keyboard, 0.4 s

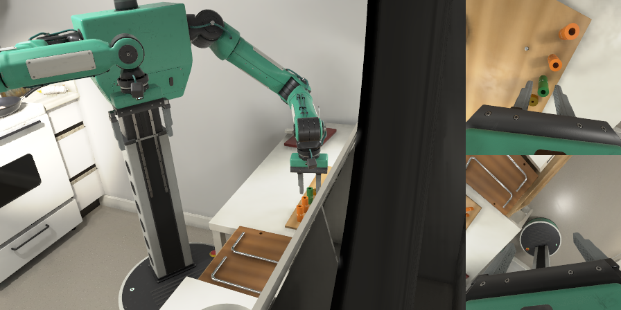R -250 354 878, 0 100 0, -88 0 -48, 110. L 174 666 1075, 0 100 1, -97 0 26, 40. Base. Camera 724, -5 43 90, 99 11 0

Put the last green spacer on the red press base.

L> x40
